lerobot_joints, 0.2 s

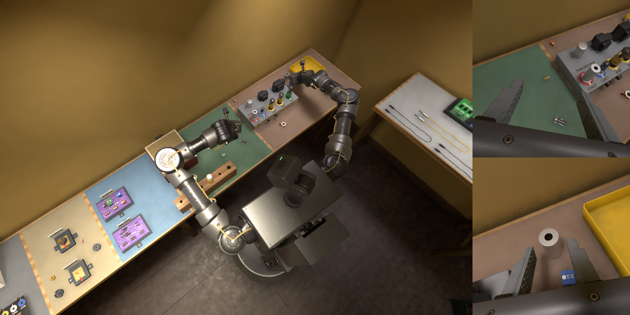R joints 93 60 -114 61 -21 -1 -75, 728 -637 73, 78 -11 -62, -13 -99 0, 41. L joints 105 11 -83 111 -71 -27 -30, 557 -62 244, 61 -47 -64, -61 -79 0, 70. Torso joints 734. Base. Camera -26 308 1279, 35 -24 -91, -56 -83 1
{"right_j1.pos": 93.0, "right_j2.pos": 59.9, "right_j3.pos": -114.3, "right_j4.pos": 61.1, "right_j5.pos": -21.1, "right_j6.pos": -0.9, "right_j7.pos": -74.7, "right_grip.pos": 38, "left_j1.pos": 105.0, "left_j2.pos": 10.9, "left_j3.pos": -82.7, "left_j4.pos": 111.1, "left_j5.pos": -70.8, "left_j6.pos": -27.3, "left_j7.pos": -29.6, "left_grip.pos": 64, "t1.pos": 734.3, "forward.pos": 0.0, "left.pos": 0.0, "turn_left.pos": 0.0}

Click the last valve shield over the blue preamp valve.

{"right_j1.pos": 89.2, "right_j2.pos": 56.3, "right_j3.pos": -113.9, "right_j4.pos": 54.8, "right_j5.pos": -18.4, "right_j6.pos": 1.5, "right_j7.pos": -74.3, "right_grip.pos": 38, "left_j1.pos": 105.0, "left_j2.pos": 11.0, "left_j3.pos": -82.7, "left_j4.pos": 111.2, "left_j5.pos": -70.8, "left_j6.pos": -27.3, "left_j7.pos": -29.6, "left_grip.pos": 64, "t1.pos": 734.4, "forward.pos": 0.0, "left.pos": 0.0, "turn_left.pos": 0.0}
